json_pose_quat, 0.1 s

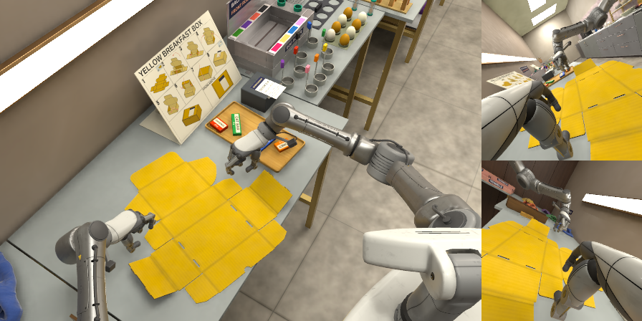R 700 -178 867, -2 32 -95, 24 92 31, 26, tips 15 21 122, 17 81 124, 7 47 80, -11 43 72. L 698 176 867, -2 -32 -95, -25 92 -31, 27, tips 15 -21 122, 17 -80 123, 6 -47 81, -10 -43 71. Base. Camera 64 347 1969, 48 -40 -78, -64 -77 0
{"right": {"position": [0.700, -0.178, 0.867], "rotation": [0.028, -0.117, -0.980, -0.160], "gripper": 0.026, "thumb": [0.015, 0.021, 0.122], "index": [0.017, 0.081, 0.124], "middle": [0.007, 0.047, 0.080], "ring": [-0.011, 0.043, 0.072]}, "left": {"position": [0.698, 0.176, 0.867], "rotation": [0.028, 0.121, -0.979, 0.161], "gripper": 0.027, "thumb": [0.015, -0.021, 0.122], "index": [0.017, -0.080, 0.123], "middle": [0.006, -0.047, 0.081], "ring": [-0.010, -0.043, 0.071]}, "base": [0.000, 0.000, 0.000]}

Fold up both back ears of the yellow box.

{"right": {"position": [0.711, -0.165, 0.839], "rotation": [0.016, -0.109, -0.988, -0.110], "index": [0.016, 0.080, 0.124]}, "left": {"position": [0.708, 0.161, 0.839], "rotation": [0.013, 0.112, -0.988, 0.109], "index": [0.016, -0.080, 0.123], "middle": [0.006, -0.047, 0.080], "ring": [-0.011, -0.043, 0.072]}}
